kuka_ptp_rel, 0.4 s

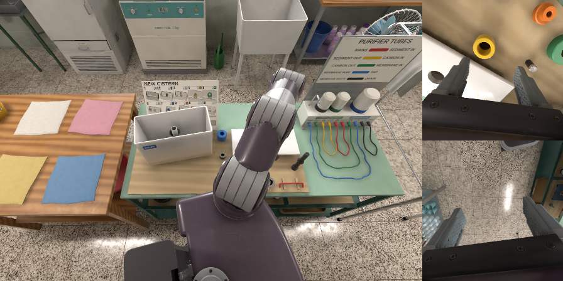R joints 27 -2 16 128 0 38 -27, 295 -307 486, 0 0 -100, 0 100 0, 94. L joints 48 66 24 90 10 0 42, 283 437 129, -1 -1 -100, -99 -17 1, 72. Torso joints 934. Base. Head 76 60. Camera -41 66 1033, 12 49 -86, 97 -24 0

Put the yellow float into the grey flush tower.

R: PTP_REL {A1 0.09, A2 -0.18, A3 -0.81, A4 0.09, A5 0.03, A6 0.90, A7 -0.12}
L: PTP_REL {A1 -2.68, A2 9.74, A3 -6.27, A4 -3.49, A5 1.76, A6 -0.04, A7 0.41}
SET_torso({t1 -4.3})
